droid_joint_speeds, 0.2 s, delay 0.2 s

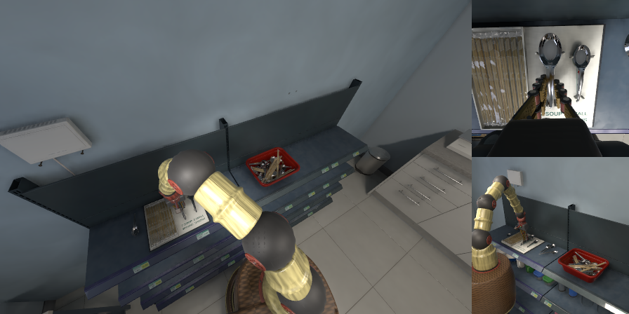R joints -42 35 26 87 -6 25 29, 513 421 47, 12 5 -99, 30 -95 -1, 15. Torso joints 447. Base. Camera 55 183 956, 65 -14 -75, -20 -98 1

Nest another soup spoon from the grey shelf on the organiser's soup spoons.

[0.00, 0.00, 0.00, 0.00, 0.00, 0.00, 0.00, 0.77, 0.000, 0.000, 0.000, 0.00]
